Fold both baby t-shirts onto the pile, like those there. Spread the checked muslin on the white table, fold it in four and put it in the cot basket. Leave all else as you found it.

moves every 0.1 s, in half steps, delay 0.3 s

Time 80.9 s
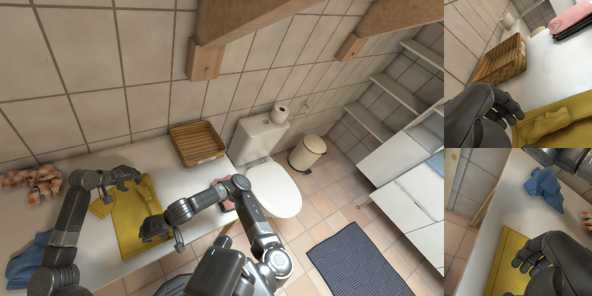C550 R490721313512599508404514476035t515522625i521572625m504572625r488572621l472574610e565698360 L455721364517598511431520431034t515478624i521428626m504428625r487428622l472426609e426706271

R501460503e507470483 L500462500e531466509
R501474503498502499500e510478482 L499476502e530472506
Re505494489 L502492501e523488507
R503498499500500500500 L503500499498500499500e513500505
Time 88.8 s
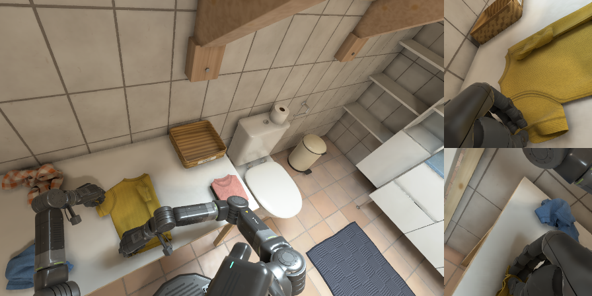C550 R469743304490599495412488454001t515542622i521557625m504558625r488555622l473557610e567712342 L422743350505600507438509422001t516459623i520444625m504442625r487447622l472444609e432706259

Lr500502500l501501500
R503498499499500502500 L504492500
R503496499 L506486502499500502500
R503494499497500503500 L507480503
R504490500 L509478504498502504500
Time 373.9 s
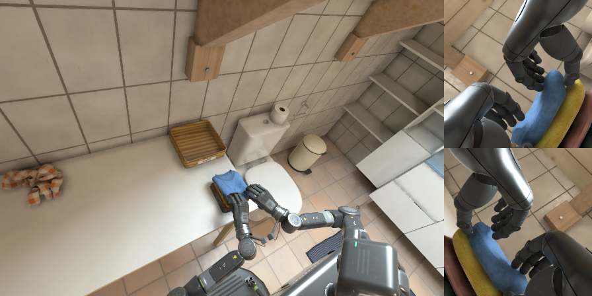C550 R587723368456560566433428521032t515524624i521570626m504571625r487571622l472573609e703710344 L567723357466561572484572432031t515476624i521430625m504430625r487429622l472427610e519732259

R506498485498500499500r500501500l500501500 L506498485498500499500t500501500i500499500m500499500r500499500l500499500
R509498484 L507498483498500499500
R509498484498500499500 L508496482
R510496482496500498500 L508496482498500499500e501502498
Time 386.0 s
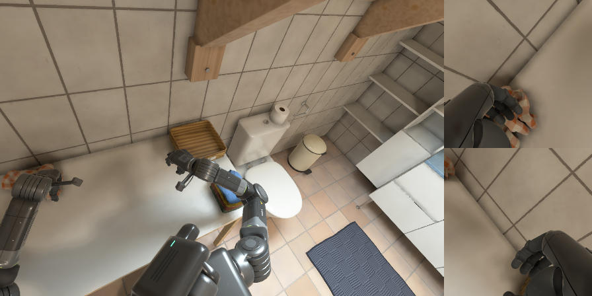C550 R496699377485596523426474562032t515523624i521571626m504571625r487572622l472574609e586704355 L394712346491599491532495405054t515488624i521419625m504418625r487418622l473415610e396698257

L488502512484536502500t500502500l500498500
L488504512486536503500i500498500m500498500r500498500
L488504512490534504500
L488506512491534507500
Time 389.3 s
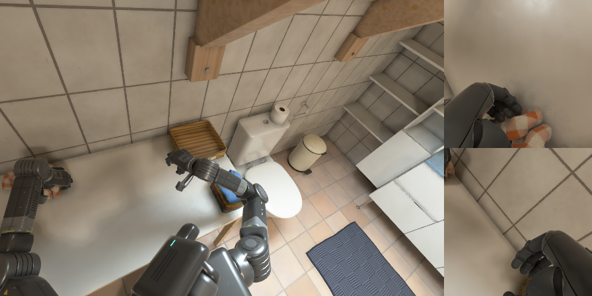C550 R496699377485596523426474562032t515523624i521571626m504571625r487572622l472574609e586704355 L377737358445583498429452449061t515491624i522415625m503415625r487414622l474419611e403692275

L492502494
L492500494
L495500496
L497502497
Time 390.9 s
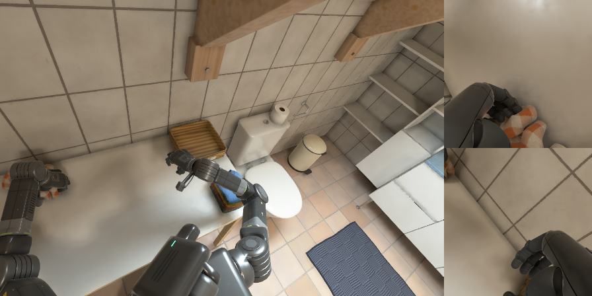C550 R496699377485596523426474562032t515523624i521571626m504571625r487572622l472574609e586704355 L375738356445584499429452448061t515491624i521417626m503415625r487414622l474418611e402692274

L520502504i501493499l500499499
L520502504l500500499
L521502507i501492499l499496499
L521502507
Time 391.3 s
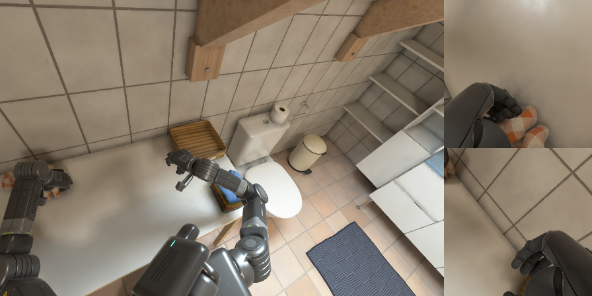C550 R496699377485596523426474562032t515523624i521571626m504571625r487572622l472574609e586704355 L377738357445583499429452448060t514491624i520417626m503415625r487414622l474416610e402692274

L523502507i501493500
L526502506i501493500l500499500
L526502506
L526502506l499499499
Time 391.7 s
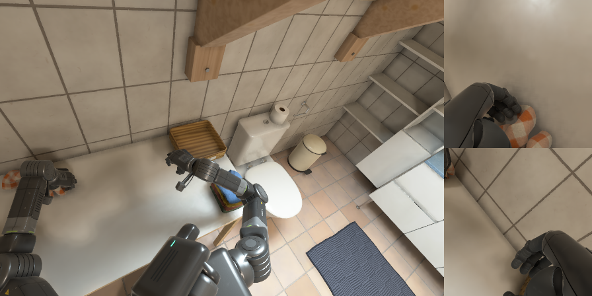C550 R496699377485596523426474562032t515523624i521571626m504571625r487572622l472574609e586704355 L381738359445583499429452448061t514491624i521415625m503415625r487414622l473415610e403692275

L524504506
L524504506i501494500l499497499
L522504505
L521504507i501494501
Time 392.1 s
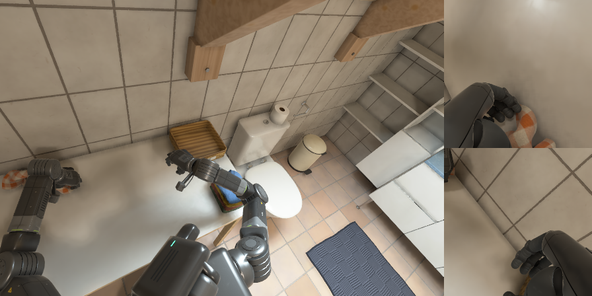C550 R496699377485596523426474562032t515523624i521571626m504571625r487572622l472574609e586704355 L385738361445583499429452448062t514491624i521415625m503415625r487414622l473415610e404693276

L521504507
L520504504
L516504503
L514504502i502492499
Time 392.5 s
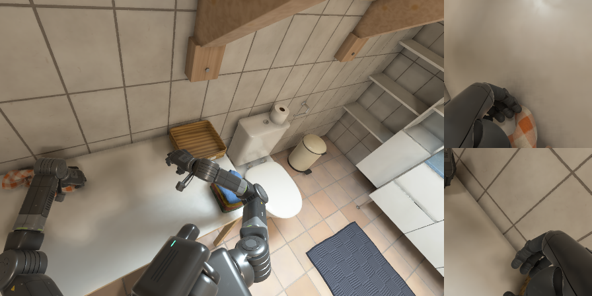C550 R496699377485596523426474562032t515523624i521571626m504571625r487572622l472574609e586704355 L389738362445583499429452448061t514491624i521416626m503415625r487414622l472412609e405693277

hold
hold
hold
L505506498500504500500t500498500i500498500m501502500r500502500l500503500
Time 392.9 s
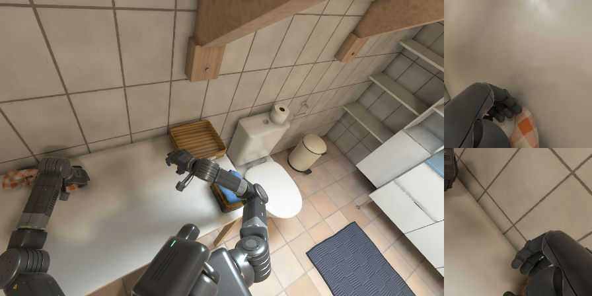C550 R496699377485596523426474562032t515523624i521571626m504571625r487572622l472574609e586704355 L392738363445583499429452448061t515491624i521415626m503415625r487414622l472412609e406694279

L504506500501506498500t501495500i500501500m501501500r500506500l500506500
L504508500502506496500t501491500i500503500m500502500
L504506500503504497500t501490500i500504500m500503500r500505500l500504500
L504506500503504499500t501488499i500505500m500505500r500504500l500503500
L504506500503506499500t500493499m500505499r500505500l500504500
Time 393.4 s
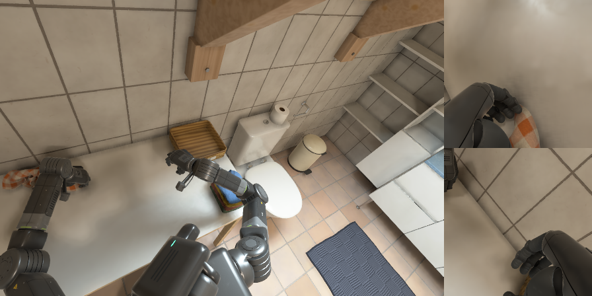C550 R496699377485596523426474562032t515523624i521571626m504571625r487572622l472574609e586704355 L392739364445584500428453449058t515490624i521417625m504416625r487416622l472415609e406694278

L503504499502506496500t500490498i500506499m500507499r500506500l500506500
L503504499502506494500t500492498i500506499m500506499r500506500l500506500
L503504499505506493500t500492499m500505500r500505500l500505500
L503502499505506493500t500495500i500504500m500504500r500504500l500504500
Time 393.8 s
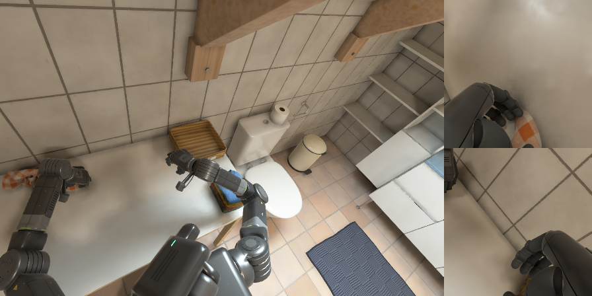C550 R496699377485596523426474562032t515523624i521571626m504571625r487572622l472574609e586704355 L393740364447585504425455451040t516477624i521424625m504420625r487422622l472420609e406695278

L502500501505504493500t500496500i500503500m500504500r500503500l500503500
L502500501505504493500t500496500i500504500m500504500r500504500l500504500
L503502499506506492500t500496499i500504500m500504500r500504500l500504500
L501502498504506491500t500498500
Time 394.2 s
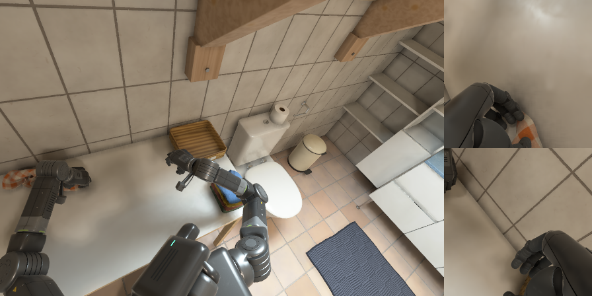C550 R496699377485596523426474562032t515523624i521571626m504571625r487572622l472574609e586704355 L394741365451587509421460453025t516468622i521430624m504427624r487429622l472427609e406696277

L498500499505506487500t500502500i501500500r500501500l500501500
L496500498507508483500t499508502i500497501m500499501r500498500l500498500
L494502498508510482500t499511502i500495501r500496500l500496500
L494502498509510480500i500495501
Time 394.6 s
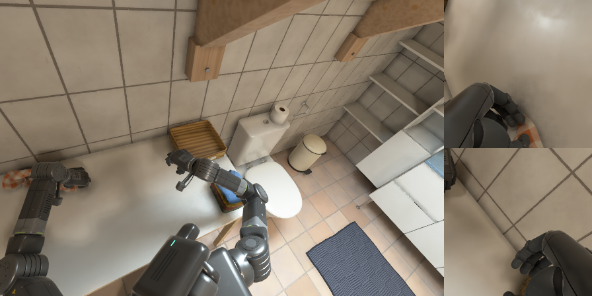C550 R496699377485596523426474562032t515523624i521571626m504571625r487572622l472574609e586704355 L394741365457589513417466455016t516464622i520435624m504432624r487434622l472431609e406697276

L496504498509510478500i500495501m500499500
L496506498509508478500i501495501
L497506497507508477500i501495501
L495506496507508477500i501494501
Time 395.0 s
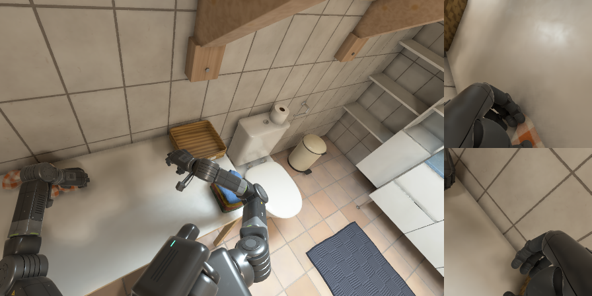C550 R496699377485596523426474562032t515523624i521571626m504571625r487572622l472574609e586704355 L394742366469593521411480459027t515474624i521434625m504431625r487430622l472428609e406697275

L496508498507508477500
L496508498507508479500i500494501
L499506497505506487500
Li500498501
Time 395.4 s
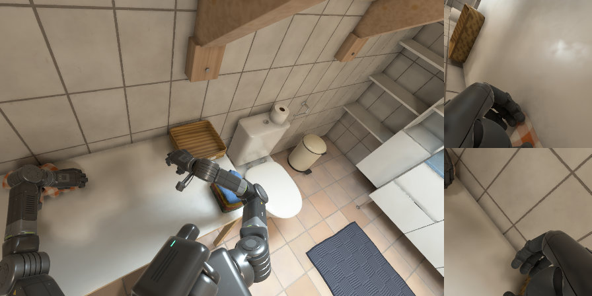C550 R496699377485596523426474562032t515523624i521571626m504571625r487572622l472574609e586704355 L393742366487595528407498464029t515475624i521432625m504430625r487430622l472428609e407697277

L503508499i500501500r500501500l500501500
Lt501496500i500505499m500501500r500505500l500505500
Lt501491498i500507498m500503499
Lt501489498i500506498
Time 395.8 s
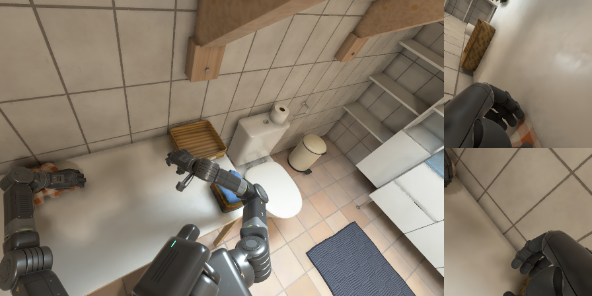C550 R496699377485596523426474562032t515523624i521571626m504571625r487572622l472574609e586704355 L393743366497595533406508467032t515475624i521426626m504430625r487430622l472428609e408695280

Li500504499m500503499
Lt502493499i500503500r500501500
L503502497t502495499i500503500m500502500r500501500l500501500
Lt502496499i500503500m500502500r500502500l500502500
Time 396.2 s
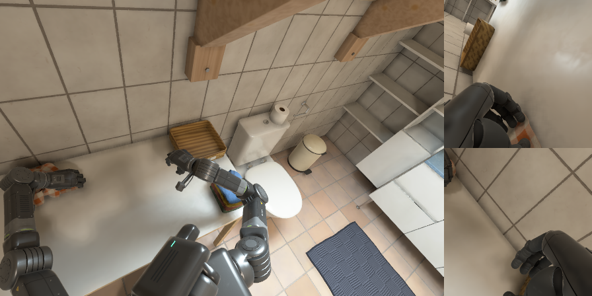C550 R496699377485596523426474562032t515523624i521571626m504571625r487572622l472574609e586704355 L393743366497595532406508467019t514467622i521434624m504433624r487435622l472433609e408695280

L502502496t501497500i500503500m500503500r500502500l501503500
L502502496498500499500r500502500
Lt500498500i500503500m500502500r500502500l500502500
L500500496t500497500i500503500m500502500r500503500l500502500
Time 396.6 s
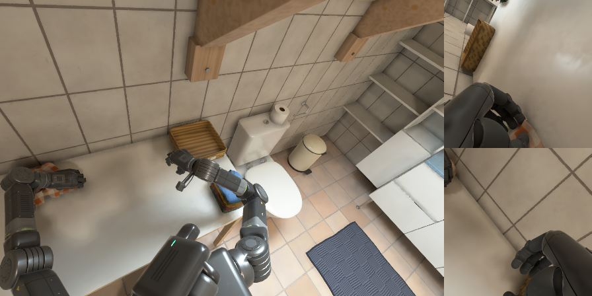C550 R496699377485596523426474562032t515523624i521571626m504571625r487572622l472574609e586704355 L393743366498595533406509468012t516462621i521436624m504435624r487436622l472434609e408695280

L500500496497500501500i500503500m500503500l500502500
Lt500497499i500503499r500502500l500503500
L502502496t500497499i500504499m500503500r500502500l500503500
L502502496498500499500r500502500
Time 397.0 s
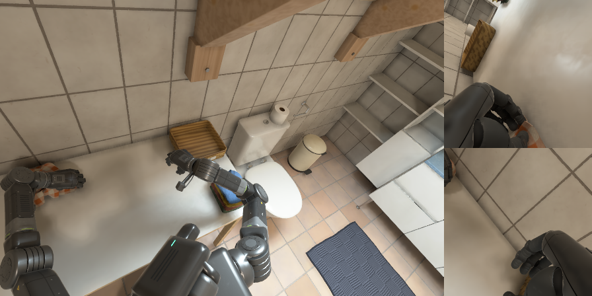C550 R496699377485596523426474562032t515523624i521571626m504571625r487572622l472574609e586704355 L393743366498595532406509467006t516459622i521439624m504438624r487440622l472437609e408695280

hold
L500500496498500499500t500498500i500502500m500501500r500502500l500501500
L500500496m500501500
L502500496498500499500i500502500l500501500
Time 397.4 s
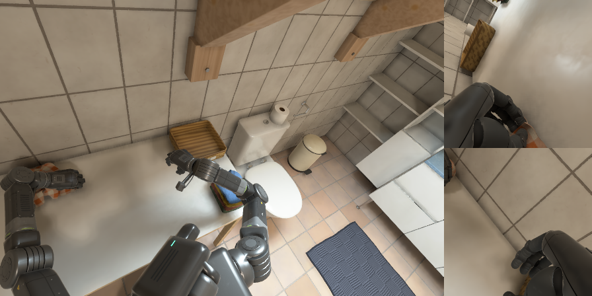C550 R496699377485596523426474562032t515523624i521571626m504571625r487572622l472574609e586704355 L394743366499595531406510467001t516457621i521442623m504441624r487442622l472440609e408695281

Lt500497500i500503500m500502500r500501500l500502500
L502500496496500498500t500497499r500502500
Lt500496499l500502500
Li500504499m500502500r500502500l500502500
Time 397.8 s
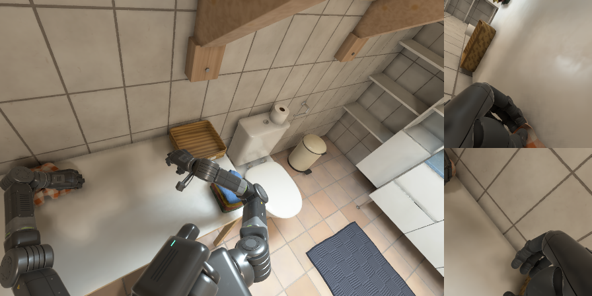C550 R496699377485596523426474562032t515523624i521571626m504571625r487572622l472574609e586704355 L394743365500595530406510467000t516457621i521442624m504442624r487443622l472441609e408695281

L501502498498500499500t501495499
Lr500501500
Li500505498m500502499r500501500l500501500
L502502496497502501500m500503499r500502500
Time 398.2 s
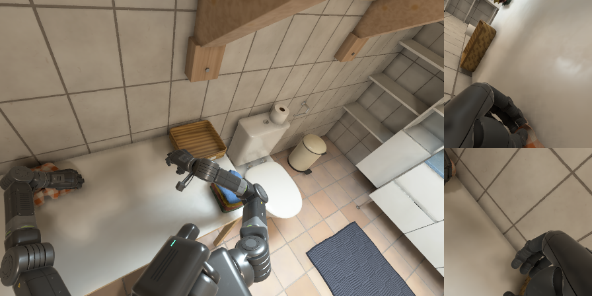C550 R496699377485596523426474562032t515523624i521571626m504571625r487572622l472574609e586704355 L394743365500596529406510467000t516457622i521442624m504443625r487445622l472444609e409694282

Lt500495498
Li500506499
hold
hold
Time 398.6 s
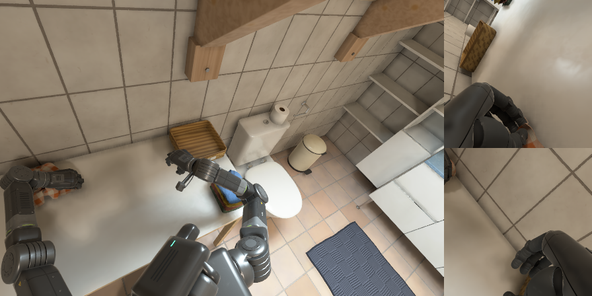C550 R496699377485596523426474562032t515523624i521571626m504571625r487572622l472574609e586704355 L394743365501596528406510468000t516456622i521442624m504444625r487447622l472445609e409692283

Lt501494498l500501500
L503498497500498500500
L505486498500494500500m500502499
L508476497500490500500t501493498i500506498
L510466498500490500500t500495498i500505498r500501500
L510462496500488500500t500499500i500503499m500501500
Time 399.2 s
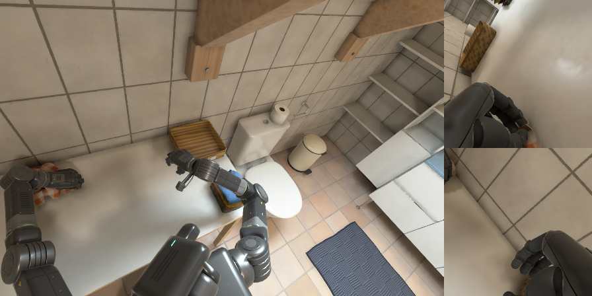C550 R496699377485596523426474562032t515523624i521571626m504571625r487572622l472574609e586704355 L394742365501596528407510466000t516457622i521443625m504445625r487447622l472446609e409694281

L512460496500488500500t499500500i499502499l500501500
L512458496500488500500
L512454496500486500500t500499500e482500475
L513450495503484499500e481498473
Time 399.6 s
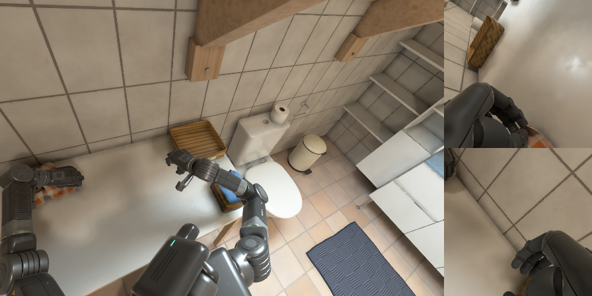C550 R496699377485596523426474562032t515523624i521571626m504571625r487572622l472574609e586704355 L396736365498596528409510459000t516457623i521443625m504445625r487448622l472446609e406696277

L514446493503484497500
L516442492503482497500
L519438491505480498500
L519432491507478499500
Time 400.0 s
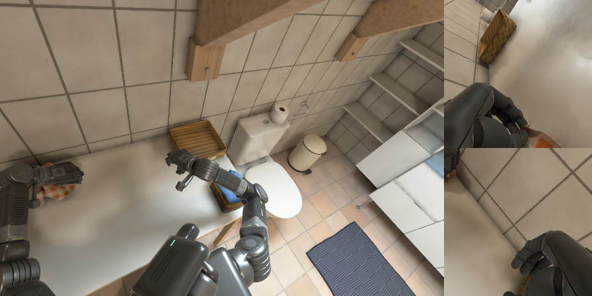C550 R496699377485596523426474562032t515523624i521571626m504571625r487572622l472574609e586704355 L398725364495596528415511449000t515458623i521443625m504445625r487448622l472447609e402697270

L520430489506478496500
L521426487506478496500i500502500
L523424486508478497500
L523422486508476497500
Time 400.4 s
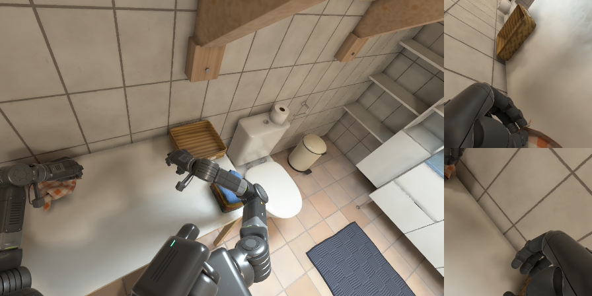C550 R496699377485596523426474562032t515523624i521571626m504571625r487572622l472574609e586704355 L401714363493595531422514438000t515458623i521443625m504445625r487448622l472447609e400697266

L526420485506476496500i500502499r500501500
L526418485506476496500m500501500
L526418485508476497500t501497499i500503499
L524420484508476497500i500502500
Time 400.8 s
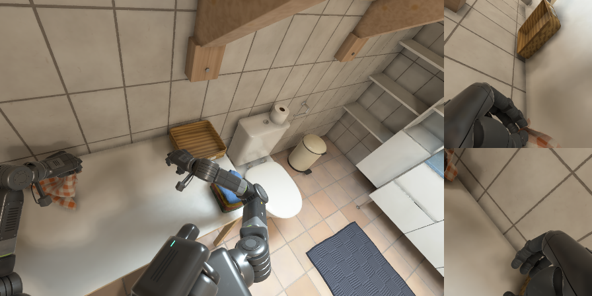C550 R496699377485596523426474562032t515523624i521571626m504571625r487572622l472574609e586704355 L406698360490594534434519427000t515458623i521444625m504445625r487448622l472447609e397695262

L524422484508476497500
L526426485509478495500
L524430484511484494500l501501500
L524430484515488495500i500502499
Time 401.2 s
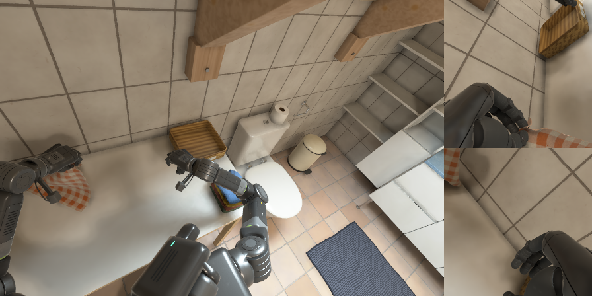C550 R496699377485596523426474562032t515523624i521571626m504571625r487572622l472574609e586704355 L411682357486592537448525418000t515458623i521444625m504446625r487449622l472447609e395691261

L521430485516490494500
L523432486516490494500
L524436484516490494500
L524434484516490494500
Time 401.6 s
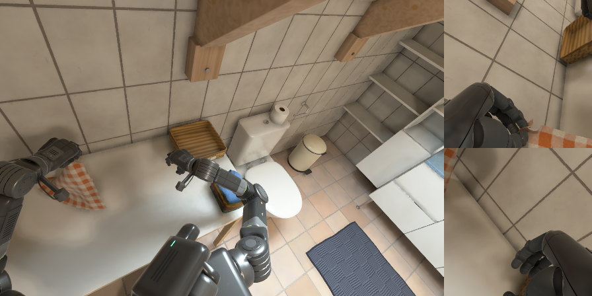C550 R496699377485596523426474562032t515523624i521571626m504571625r487572622l472574609e586704355 L416667355484589543459534415000t515458623i521444625m504446625r487449622l473447609e394687262

L522436483516490494500
L521438485516492494500
L521442485516492494500
L521442485515490495500
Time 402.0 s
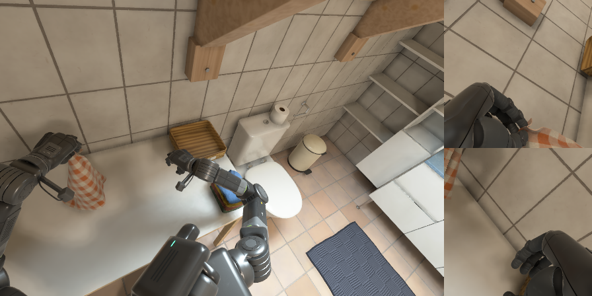C550 R496699377485596523426474562032t515523624i521571626m504571625r487572622l472574609e586704355 L420654352485584552467545417000t515458623i521444625m504446625r487449622l473448609e394683264

L521446487513490495500
L521448487513492495500
L521450487513492495500
L519452486513492495500
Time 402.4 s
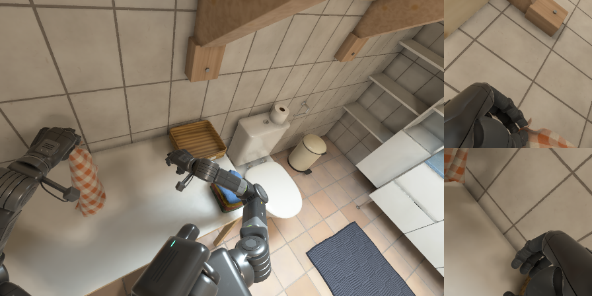C550 R496699377485596523426474562032t515523624i521571626m504571625r487572622l472574609e586704355 L424642350485579559475555420000t515458623i521444625m504446625r487449622l473448609e394679266

L518456488513492495500
L518458488512492496500
L518460488510494496500
L515462489510494496500
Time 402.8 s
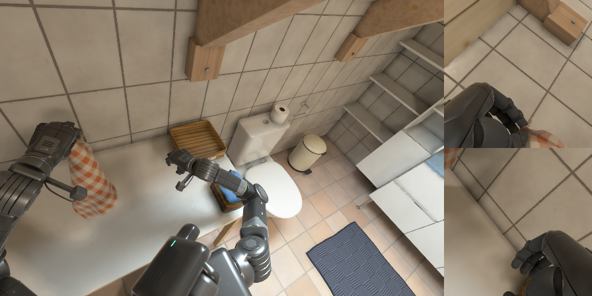C550 R496699377485596523426474562032t515523624i521571626m504571625r487572622l472574609e586704355 L428632348484574566482563425000t515458623i521444625m504446625r487449622l473448609e395675269

L513466490510494496500
L513470490508494497500
L513472490508496497500
L510478491505496498500
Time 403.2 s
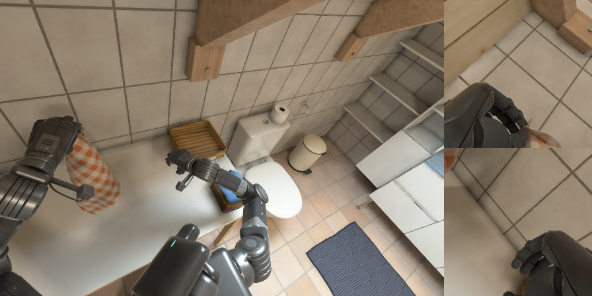C550 R496699377485596523426474562032t515523624i521571626m504571625r487572622l472574609e586704355 L431624346483569570488569429000t515458623i521444625m504446625r487449622l473448609e396671272

L504490495503498499500
hold
L501498498
hold
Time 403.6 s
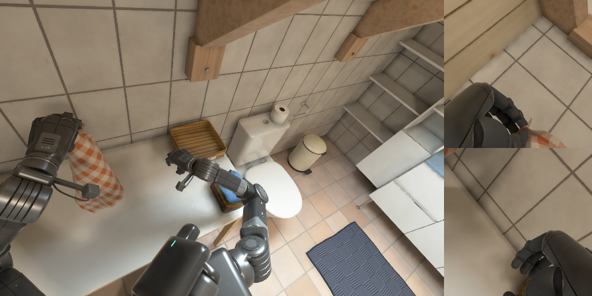C550 R496699377485596523426474562032t515523624i521571626m504571625r487572622l472574609e586704355 L433619345482566573491573432000t515458623i521444625m504446625r487449622l473448609e397668274

hold
hold
hold
hold
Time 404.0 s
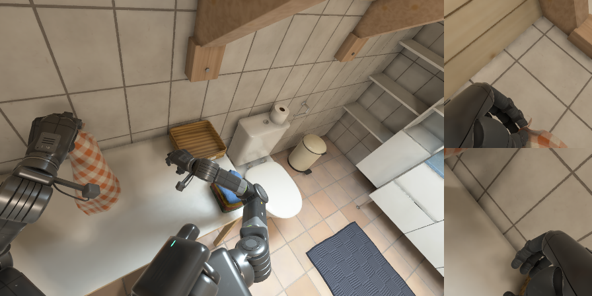C550 R496699377485596523426474562032t515523624i521571626m504571625r487572622l472574609e586704355 L433619345483566573491573432000t515458623i521444625m504446625r487449622l473448609e397668274

hold
hold
hold
hold
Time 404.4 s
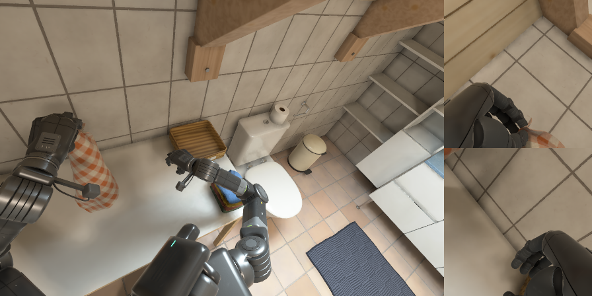C550 R496699377485596523426474562032t515523624i521571626m504571625r487572622l472574609e586704355 L433619345483566573491573432000t515458623i521444625m504446625r487449622l473448609e397668274

hold
hold
hold
hold
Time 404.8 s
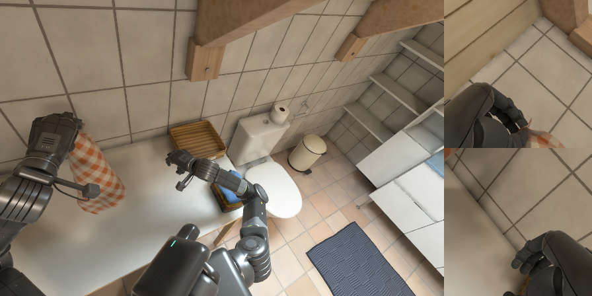C550 R496699377485596523426474562032t515523624i521571626m504571625r487572622l472574609e586704355 L433619345483566573491573432000t515458623i521444625m504446625r487449622l473448609e397668274

hold
hold
hold
hold
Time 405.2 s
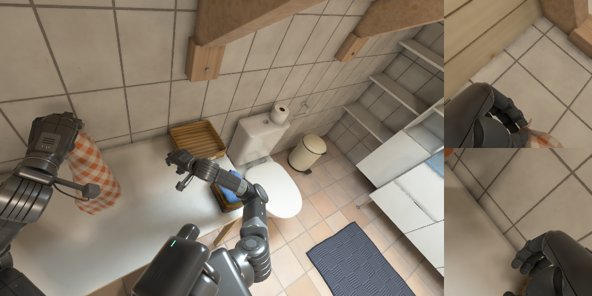C550 R496699377485596523426474562032t515523624i521571626m504571625r487572622l472574609e586704355 L433619345483566573491573432000t515458623i521444625m504446625r487449622l473448609e397668274

hold
hold
hold
hold
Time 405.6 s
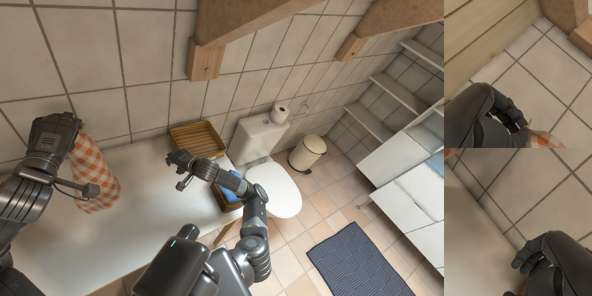C550 R496699377485596523426474562032t515523624i521571626m504571625r487572622l472574609e586704355 L433619345483566573491573432000t515458623i521444625m504446625r487449622l473448609e397668274

hold
hold
hold
hold
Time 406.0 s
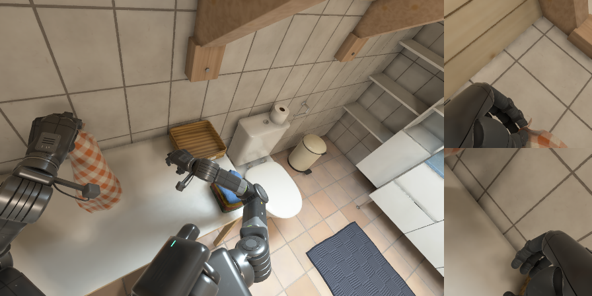C550 R496699377485596523426474562032t515523624i521571626m504571625r487572622l472574609e586704355 L433619345483566573491573432000t515458623i521444625m504446625r487449622l473448609e397668274

hold
hold
hold
hold
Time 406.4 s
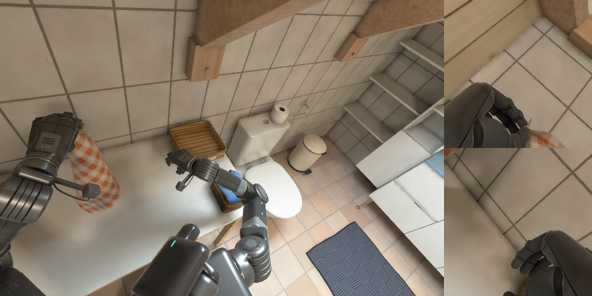C550 R496699377485596523426474562032t515523624i521571626m504571625r487572622l472574609e586704355 L433619345483566573491573432000t515458623i521444625m504446625r487449622l473448609e397668274

hold
hold
hold
hold
